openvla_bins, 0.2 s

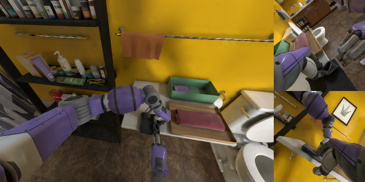R 87 264 467, 11 0 99, 11 -99 -1, 44, tips 15 17 124, 23 76 125, 6 76 125, -10 40 66. L 124 184 529, -17 68 72, -97 -24 -1, 3, tips 15 -32 125, 24 -49 125, 7 -51 125, -10 -42 57. Base. Head 9 45. Camera 534, 0 -71 -70

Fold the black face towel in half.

128 128 128 128 128 128 117 128 128 128 128 128 128 128 128 128 128 128 128 130 129 127 128 128 128 73 127 142 129 129 118 128 128 118 129 128 127 132 128 128 128 128 128
